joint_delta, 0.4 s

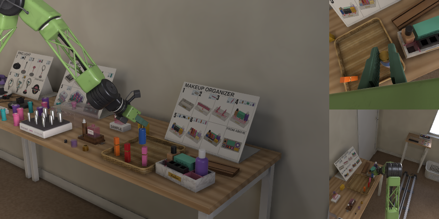R joints 8 35 107 90 36 52, 941 17 195, 57 52 -64, 67 -74 0, 17. Torso joints 552. Base. Camera 1181 -1486 745, -10 95 -31, 99 11 0

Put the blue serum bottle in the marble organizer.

R504564401474485557484 B500500500
